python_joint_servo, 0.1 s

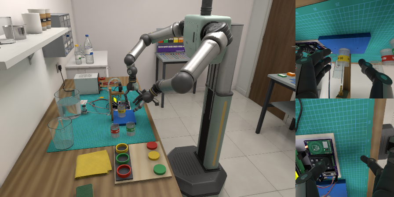R joints 69 35 -99 91 -68 -17 -36, 489 -184 45, 0 0 -100, -100 1 0, 80, tips 0 -50 145, 23 102 129, 0 48 146, -23 102 130. L joints 56 35 -111 115 10 -68 -2, 488 38 97, 69 -18 -70, 24 97 -1, 69, tips 0 44 145, 23 -42 147, 0 -43 147, -23 -43 146. Torso joints 812. Base. Camera 613 1211 710, -15 -89 -42, -99 17 1
right.servo_j([1.203, 0.612, -1.730, 1.583, -1.191, -0.305, -0.621])
right.gripper.move(0.080)
right.move_thumb(0.000, -0.050, 0.145)
right.move_index(0.023, 0.102, 0.129)
right.move_middle(0.000, 0.048, 0.146)
right.move_ring(-0.023, 0.102, 0.130)
left.servo_j([0.982, 0.614, -1.936, 2.006, 0.179, -1.185, -0.041])
left.gripper.move(0.069)
left.move_thumb(0.000, 0.044, 0.145)
left.move_index(0.023, -0.042, 0.147)
left.move_middle(0.000, -0.043, 0.147)
left.move_ring(-0.023, -0.043, 0.146)
torso.move(0.812)
base.move(0.000, 0.000, 0.000)

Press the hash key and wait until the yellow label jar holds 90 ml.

right.servo_j([1.231, 0.631, -1.714, 1.628, -1.234, -0.291, -0.592])
left.servo_j([0.982, 0.614, -1.937, 2.007, 0.180, -1.186, -0.041])
left.gripper.move(0.070)
